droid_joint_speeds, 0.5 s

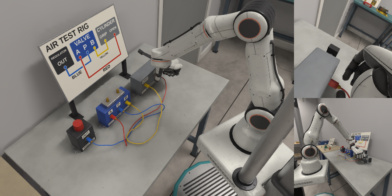R joints -26 18 119 -69 56 118, 591 105 63, 17 8 -98, 42 -91 0, 14, tips 25 41 155, 25 92 157, 9 62 105, -14 57 94, -31 56 83. Torso joints 530. Base. Camera -209 670 957, 58 -34 -74, -51 -86 0

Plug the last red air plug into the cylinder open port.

[-0.03, -0.71, 0.44, 0.11, 0.22, -0.32, 0.89, 0.000, 0.000, 0.000, 0.000, 0.000, 0.000, 0.000, 0.000, 0.000, 0.000, 0.000, 0.000, 0.000, 0.000, 0.000, 0.000, 0.000, 0.000, 0.000]
